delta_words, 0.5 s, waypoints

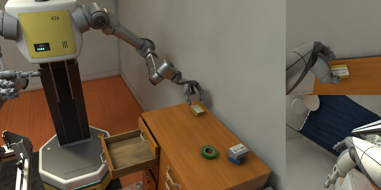R -385 351 630, 97 -16 -16, -17 -9 -98, 104, tips 9 -10 133, 25 112 135, 7 113 135, -11 113 131. L 277 657 954, 30 82 -49, -86 1 -51, 61, tips 12 -12 134, 26 -90 136, 7 -89 135, -11 -44 71. Camera 862, 0 55 84, 100 0 0

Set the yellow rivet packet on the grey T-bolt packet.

R right 0 L right 9 down 39 near 19 tipaway 0 close 1t500499500i500501499m500500500r501500500
